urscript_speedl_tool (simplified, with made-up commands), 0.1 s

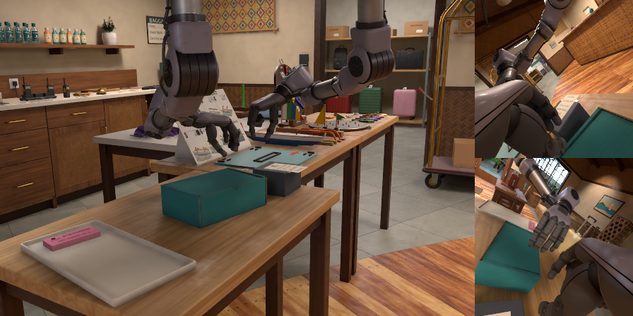R 63 230 1338, -20 97 -16, -89 -25 -37, 20, tips 15 22 124, 23 71 125, 5 44 74, -11 40 67, -27 37 60. L -29 252 1224, 34 93 18, -83 38 -40, 18, tips 15 -30 124, 22 -63 125, 5 -63 125, -12 -64 122, -32 -64 109. Base. Camera 406, 0 22 98, 100 2 0

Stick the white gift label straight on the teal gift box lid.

right: speedl(in_tool([0.000, 0.000, 0.000, 0.00, 0.00, 0.00]), a=5)
right: rq_move(201)
right: set_thumb([0.000, 0.000, 0.000])
right: set_index([0.000, 0.000, 0.000])
right: set_middle([0.000, 0.000, 0.000])
right: set_ring([0.000, 0.000, 0.000])
right: set_little([0.000, 0.000, 0.000])
left: speedl(in_tool([0.000, 0.000, 0.000, 0.00, 0.00, 0.00]), a=5)
left: rq_move(206)
left: set_thumb([0.000, 0.000, 0.000])
left: set_index([0.000, 0.000, 0.000])
left: set_middle([0.000, 0.000, 0.000])
left: set_ring([0.000, 0.000, 0.000])
left: set_little([0.000, 0.000, 0.000])
set_base([-0.184, -0.180, 0.62])
